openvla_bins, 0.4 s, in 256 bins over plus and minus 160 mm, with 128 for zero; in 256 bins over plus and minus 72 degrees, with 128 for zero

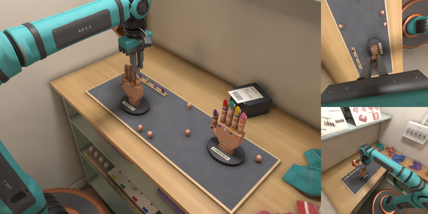R -82 -144 983, 0 76 65, -72 45 -52, 17. Camera 1604, 0 -75 -66

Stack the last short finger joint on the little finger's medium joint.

128 134 133 128 128 128 0
